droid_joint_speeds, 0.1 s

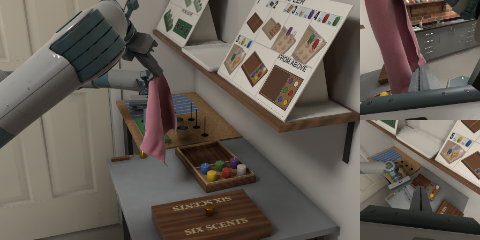R joints 130 24 -100 109 -89 58 -122, 615 52 391, 56 40 -72, 57 -82 -1, 2. L joints 77 45 -77 94 144 -61 -72, 587 63 186, -23 -90 -36, -97 25 0, 2. Torso joints 572. Base. Camera 324 -1124 751, 27 88 -39, 95 -30 -1

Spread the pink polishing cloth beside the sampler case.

[0.19, -0.37, -0.17, -0.16, 0.25, 0.58, 1.06, 0.97, 0.53, 0.11, -0.24, 0.27, -0.48, -0.05, 0.67, 1.00, 0.000, 0.000, 0.000, 0.00]
